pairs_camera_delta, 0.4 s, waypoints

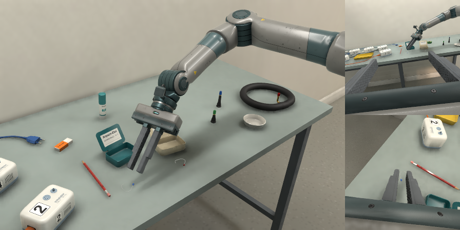R -97 138 1008, -39 89 -25, -88 -28 38, 18. L 291 263 484, -64 -36 68, 77 -29 57, 128. Camera 682, 6 -87 -50

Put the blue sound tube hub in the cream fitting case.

R: position x=-3 y=+12 z=+4 rotation rx=+0.3 ry=-0.1 rz=+0.2 grip=+1 | L: position x=+0 y=+0 z=+0 rotation rx=+0.0 ry=+0.0 rz=+0.1
